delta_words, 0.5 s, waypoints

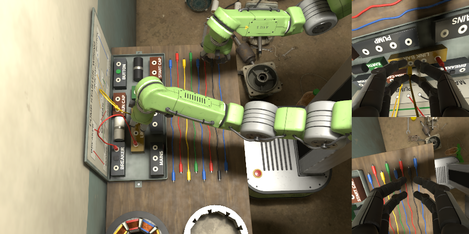R 114 1170 640, -2 99 13, 99 3 -12, 13, tips 18 -14 147, 18 14 147, -18 14 146, -18 -15 146. L -145 1180 412, -24 97 6, -23 0 -97, 13, tips 18 15 147, 18 -14 147, -18 -9 146, -18 9 146. Base. Camera 1274, -2 94 33, 100 2 0

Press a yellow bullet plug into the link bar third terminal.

R right 14 down 4 away 12 tipaway 3 ccw 8 tipright 2 open 2t500500500i500500500m500500500r500500500 L right 0 close 1t500499500i500500500m498508497r498492497 B500500500
